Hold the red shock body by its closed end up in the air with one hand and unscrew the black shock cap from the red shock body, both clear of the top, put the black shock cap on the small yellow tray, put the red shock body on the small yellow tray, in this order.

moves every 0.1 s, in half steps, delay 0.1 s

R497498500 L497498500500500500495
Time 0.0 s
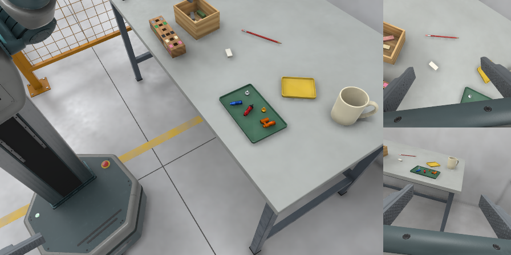C555 R437625271576525560563495422128e321662246 L504625462559577526576458450128e453519381

R497498500523508517500 L501506493502500501500
R497498500556518545500 L507516482503500503488
R497498500588530570500 L518534460505502507500
R499498502609536585500 L530552437508502509487
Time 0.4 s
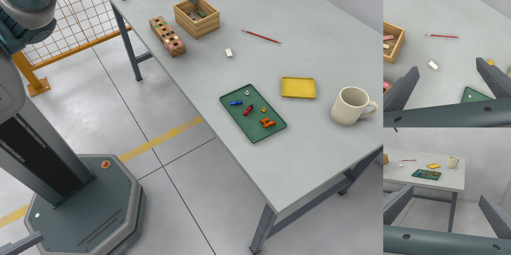C555 R436625272576525560559514420128e321662246 L504626461558577527577460450111e454519380

R499498502617538591500e491490489 L539568415510504513500
R497500500620540594500 L545580401513504516486
R497498500620540594500 L548586394513504516500
R497498500620540594494 L550588392513504516487e500584392
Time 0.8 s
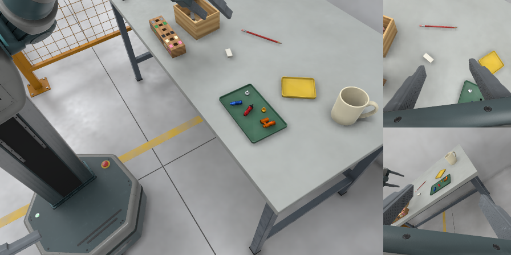C555 R437625271576525560520578441128e319660244 L511637448553579530578468447084e456529367

R502500510597532575500 L550588392513504516500
R509504518562522548480 L550590392513504516486
R524510536528512516500 L550590392513504516500
R542518559505506497481e534534531 L550590392514504517487
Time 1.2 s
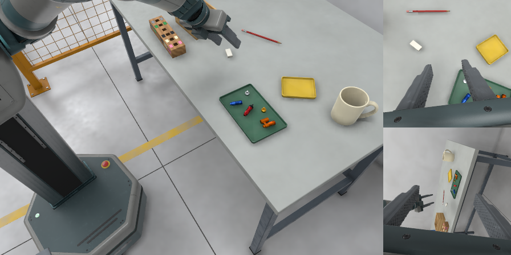C555 R437626273576525560480597485106e318658242 L519650432546581535580479444057e456541352

R557524578495502485500 L550590392514504517500
R568528592490502478488 L552588392513506516490
R568530592488502480500 L552578399511506515500
R559524582490502481500 L544566411508504512500e558502573
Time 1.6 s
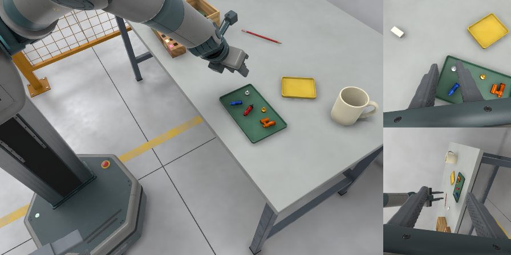C555 R447630285579520558487598483075e325666250 L527666414539583541580492440034e461542355

R548520567492502485495 L535554425508502509496e542524531
R535514551493502486500 L525544440506502508500e525544490
R524512536495502490500 L516534453505502507500e510548469
R513506522 L509520468e504534474
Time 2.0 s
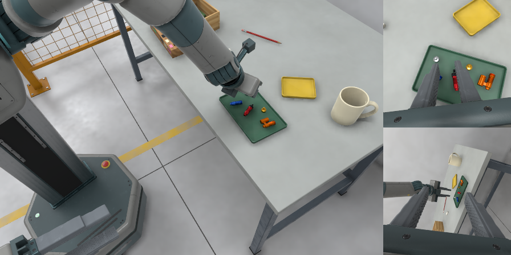C555 R454633294581517557494598480070e329669255 L533674404535583544580498440030e465545359

R505502512 L503510484e503520484
Le502510494
hold
hold
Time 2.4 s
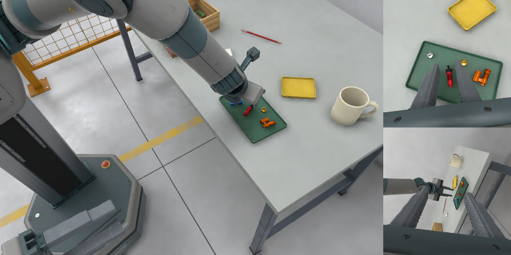C555 R455634296581516556495598479070e330671257 L534676401534583544579500439030e466549356

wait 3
R496496502 L496494502
R494496500
L496494502
hold
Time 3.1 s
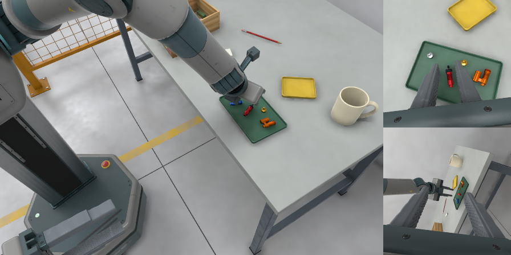C555 R455634296581516556495598479070e330671256 L533675401534583544579500439030e465548356

hold
L499498502
L500506506
L502520507500500500496
L507540511
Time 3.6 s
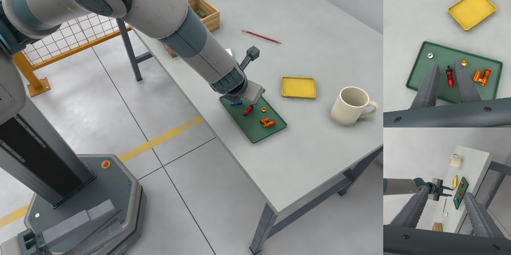C555 R455634296581516556495598479070e330671256 L533675401534583544579500439030e466548356

R499498502 L508556512
L508560512
L506554508
L500540506
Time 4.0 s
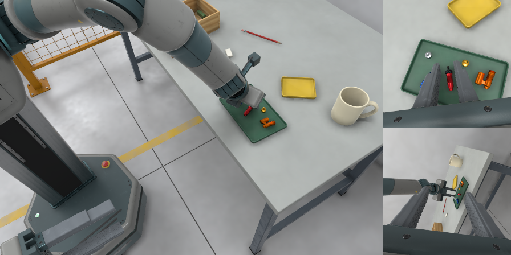C555 R455634296581516556495598479070e330671256 L535683403534583544579500439026e469555354

L497526503500500500500
hold
L499506502
hold
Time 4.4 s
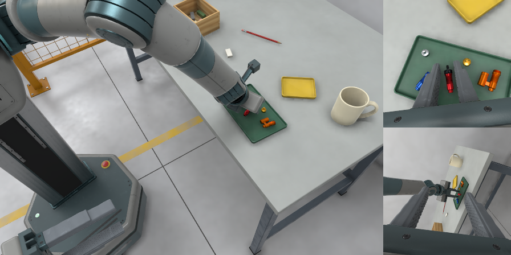C555 R455634296581516556495598479070e330671256 L535688403534583544579500439026e470561353

L499498502500500500474
hold
L497496500
hold
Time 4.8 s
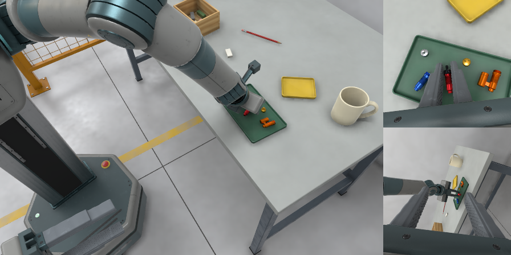C555 R455634296581516556495598479070e330671256 L535689404534583545579500439015e471561353

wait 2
L498484499498504499500
L498468499498508499500
L498442490497518497500
L496426480497528495500
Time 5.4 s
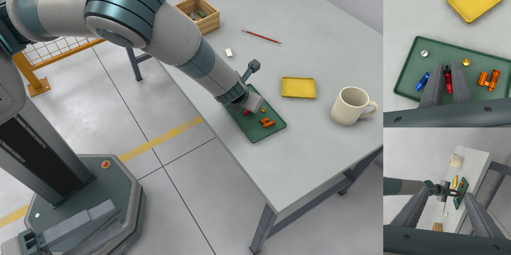C555 R455634296581516556495598479070e330671256 L535687403535583544579500438015e470560353

L490424465495538493500
R497498503501500498497 L486432451495544493500
R507502511500500497500 L482442440494548492500e427496425
R518508526500500497495 L482450435494550492500
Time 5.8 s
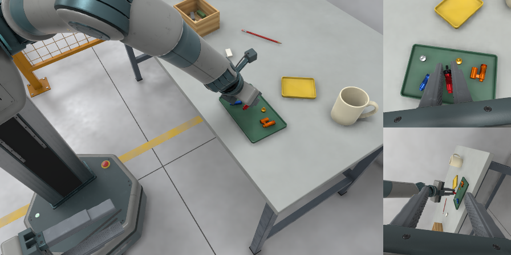C555 R455634296581516556495598479067e330671257 L535677399544583535567496426015e462553348

R535518548498500496500 L479456432494552492500
R550526571498500496493 L480458431494552492500
R565532590497502495500 L479460429492552491500
R575536603495502493493 L479462429492552491500
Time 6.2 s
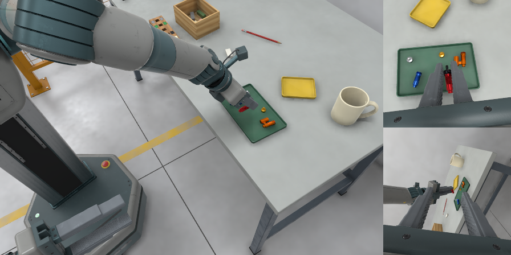C555 R460636302581514556497598479055e334673260 L532670389554582519544491411015e451555336

R580538610495502493500 L477464428492552491500
R581538611495502493494 L476464427494552492500
R581538611495502493500 L476462427494552492500
R581538611495502493493 L473462427491552492500
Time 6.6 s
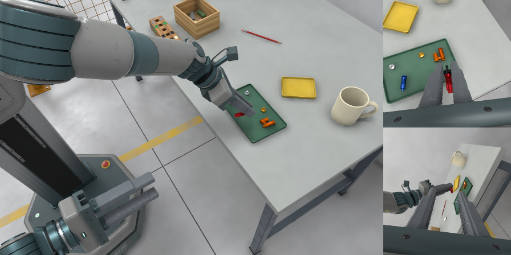C555 R472642317582513556500597477042e344677271 L529665378561579500518487403015e444556330

R581538611497502492500 L474462428491552492500
R583538610497502492495 L473462427491552492500
R584536608 L472462428492552491500
R585532601497502495500 L469464429494552492500
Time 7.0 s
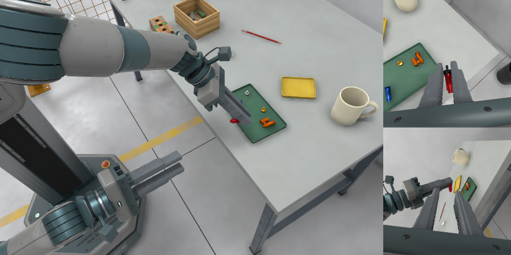C555 R485648334583511555504597475030e354680285 L526659367561577480491482402015e441555329

R582524588497502495500 L472466434494548492500
R577518570497502495500 L474468441494544495500
R559510551 L479474453494534495500
R542504533 L484480466495526496500
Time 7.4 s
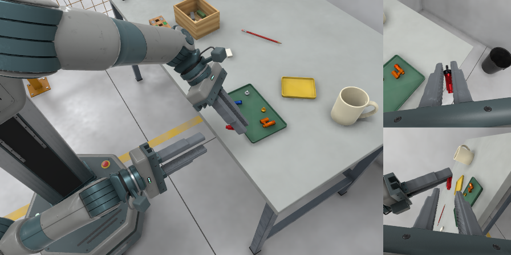C555 R498653349583509555507596473030e364679297 L522654356557573463465481408015e441552330

R524500518498500499500 L487488478
R509500508498500499500
hold
hold
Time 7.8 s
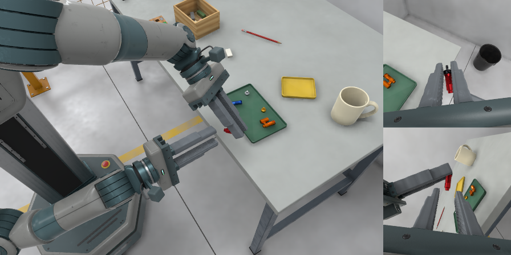C555 R504654353583509554508596473030e369677301 L520652352554572455455479413015e441551331

R497496500
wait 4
R497496500
hold
R497496500
hold
hold
R506498505500500500491
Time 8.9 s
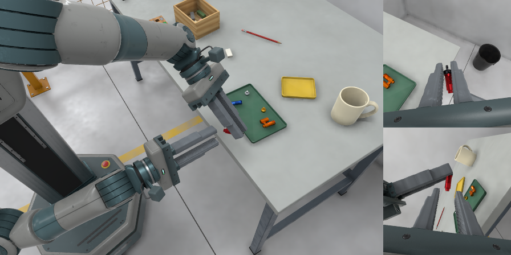C555 R504653353584508554508596472030e369677301 L520652352553572455455479413015e441551331

R518498513
R533500523
R542500528e540464505
R538502527500500500500e538462496
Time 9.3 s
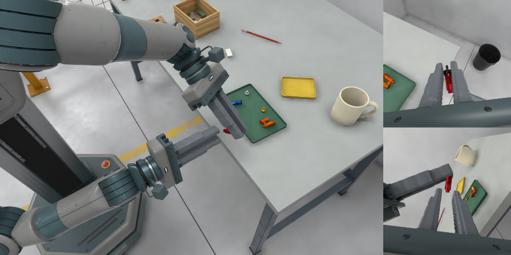C555 R506654354583508554508596473021e371675302 L520652352554572455455479413015e441551331

R528500519e532464488
R515500510
L497496500
hold
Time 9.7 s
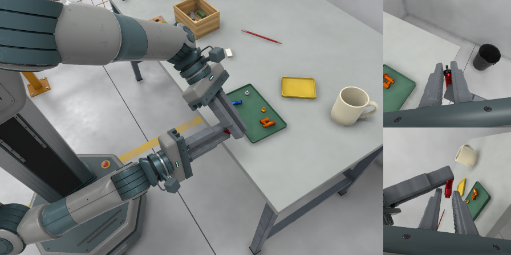C555 R512654358583509555508596473021e375670301 L520652352553572455455479413015e441551331

R499496502500500500479
hold
hold
hold
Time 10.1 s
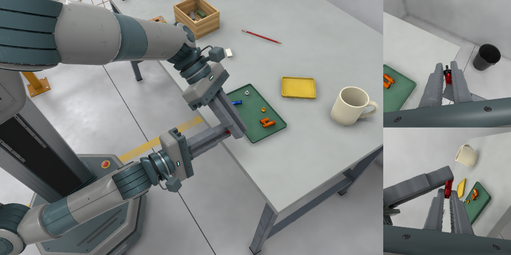C555 R512654358583509555508596473012e376670301 L520652352553572455455479413015e441551331

hold
hold
L497498500500500500510
L497498500500500500509
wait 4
L492492503
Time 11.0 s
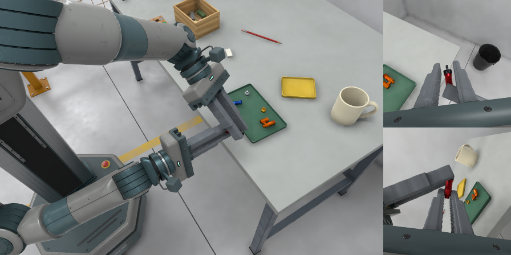C555 R512654358583509555508596473012e376670301 L520652352553572455455479413024e441551331

L485484508
L473466519
L459446533499502502500
L454436542495508506500
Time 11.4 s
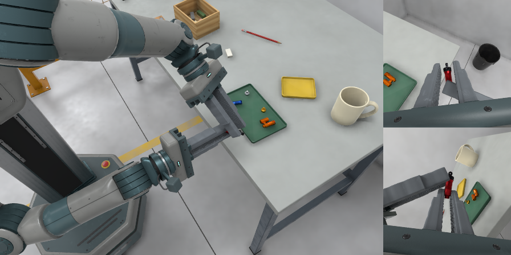C555 R512654358583509555508596473012e376670301 L517649354553572455455479413024e440548332

L457444547490516515500
R496498502 L469462542485526524503
L482480537483530530500
L490492531481534531500
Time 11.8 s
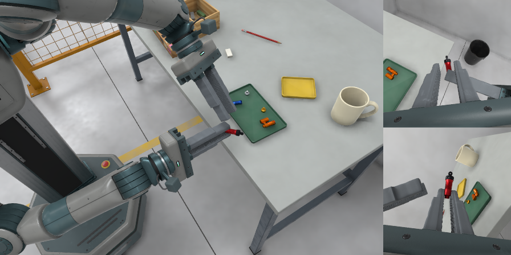C555 R512654358583509555508596473012e376670301 L512642360544573447450472418027e443540340

L494500526483534533500
L495502522481534531500
L496504523481534531500
L499504523481534531503
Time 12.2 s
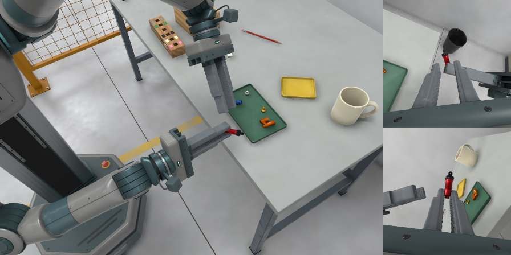C555 R512654358583509555508596473012e376670301 L512642364521573435442455432027e456537355

L501504524481534531500
L501504524484532528500
L497502521485528527500
R496496499482498487500 L497502519487522521500
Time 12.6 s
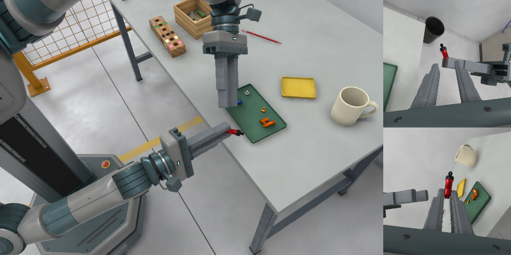C555 R512654358583509555508596473012e376670301 L512643367495567426440438449030e471542371

R496496499446494465500 L497500513491516516500
R496496499410490442500 L498498509491526492500
R494498500388488428500 L497498503486550454500
R494496500380486422500e519428419 L496498502481572418500
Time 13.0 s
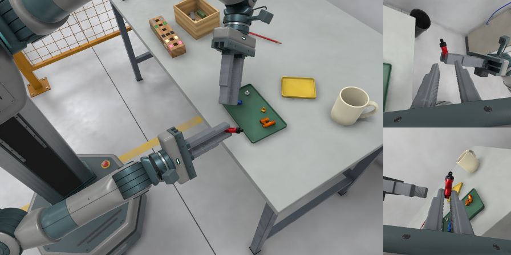C555 R512654358583509554525582448012e376668298 L513644369485563424438434458030e475546375

R494498500377486419500 L496498502476586396500
R496496502376486418500 L496496502475592387500e501482533
R496498499374486419500 L497496500475594384500
R494496500374486419500 L497496500475596381500
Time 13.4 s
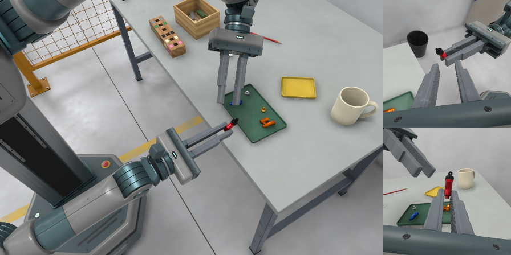C555 R512654358583508554553518417012e379658286 L512644369484562424403474500030e475544379

R494498500374486419500 L497496500475596381500e502482538
R493498502395488432500 L497498500475596381500
R495496503431492454500 L497498500476596383500
L497498500476598383500e501484545
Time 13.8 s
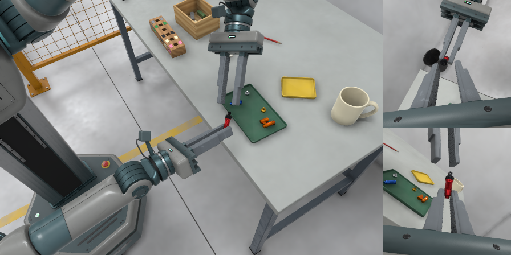C555 R512654358583509555550446432012e381648280 L512644369484562423419536546030e475540385

R496496502 L497496500475598381500
L497496500475598381500
L497496500475596381500
L497498500475596381500e499486557
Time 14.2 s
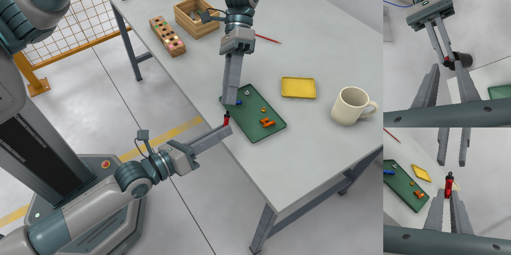C555 R512654358583509555547437438012e382647279 L512644369484562424486575564030e475537392

L497496500475596381500
L497498500475596381500
L497496500476596383500e498490570
L496498502476596383500
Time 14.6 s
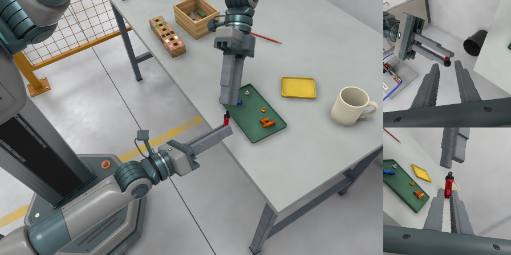C555 R512654358583509555547437438012e382647279 L513644369484562424561567542030e474534401

L497496500476596383500
L496496502474596383500
L497496500474596383500
L497496500478582400500
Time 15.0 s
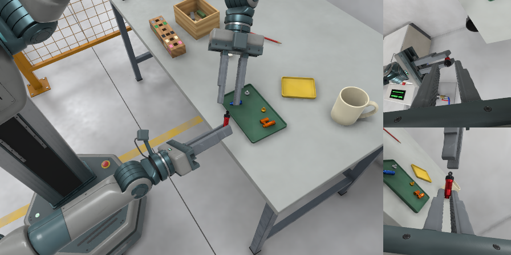C555 R512654358583509555547437438012e382647279 L512644369484562424598517493030e473532413

L497496500486554433500
hold
hold
hold
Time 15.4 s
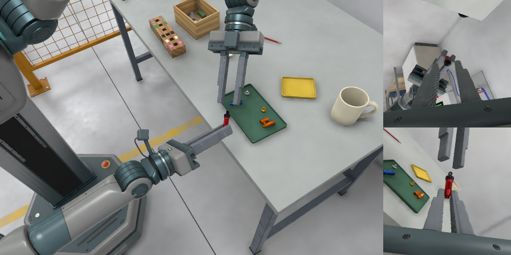C555 R512654358583509555547437438012e382647279 L513644369484563424592481465030e472532422

L497498500
hold
hold
R496498502
R496498502
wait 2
L495504493501500498496e507508498
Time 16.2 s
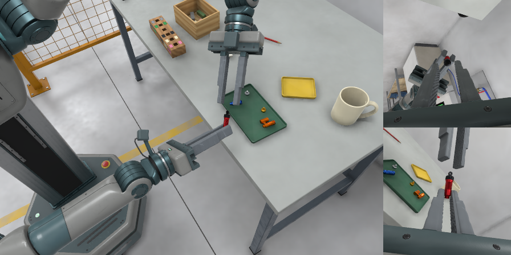C555 R512654358583509555547437438012e382647279 L513644369484563424591480464030e472532422

L495510485503502500494e508508491
L491518474504502498500
R496498502 L490524468
L492522469503500500500
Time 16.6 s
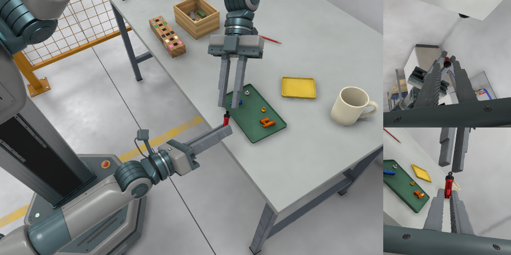C555 R512654358583509555547437438012e382647279 L512646367483564425591480463024e473533421

L493516478
L495508488
hold
hold
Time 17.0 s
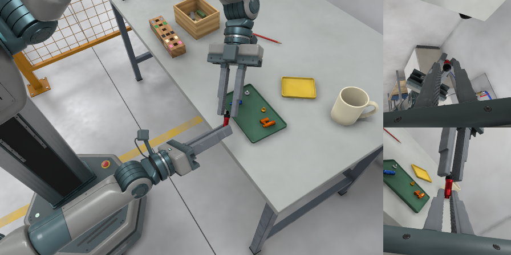C555 R512654358583509555547437438012e382647279 L512648363483564425591481463024e474534419

L496498499500500500476
hold
hold
hold
